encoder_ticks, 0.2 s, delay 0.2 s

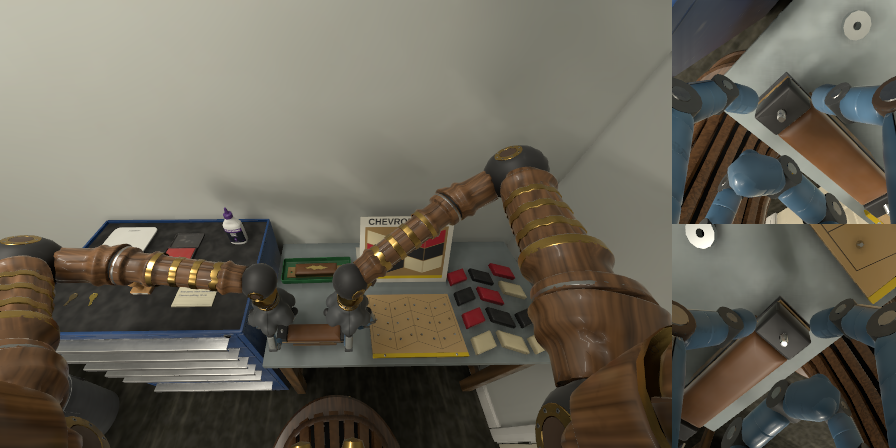R joints 24 91 -127 132 63 -63 -64, 394 -52 112, 0 0 -100, -100 3 0, 70, tips 0 -45 179, 43 0 178, 0 45 179, 26 0 114. L joints 50 80 -123 136 58 -76 -88, 405 157 113, 0 0 -100, 100 -3 0, 70, tips 0 45 179, 43 0 179, 0 -44 179, 26 0 113. Torso joints 443. Base. Camera 116 -3 888, 68 -4 -73, -6 -100 0
2323,3081,599,3551,2766,1333,1319,70,0,-45,179,43,0,178,0,45,179,26,0,114,2620,2953,648,3598,2704,1182,1041,70,0,45,179,43,0,179,0,-44,179,26,0,113,443,0,0,2048

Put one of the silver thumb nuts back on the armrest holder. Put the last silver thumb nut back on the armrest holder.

2324,3084,601,3552,2773,1333,1316,70,0,-45,179,42,0,178,0,45,179,26,0,113,2620,2955,651,3597,2715,1183,1036,70,0,45,179,42,0,178,0,-44,179,26,0,113,443,0,0,2048
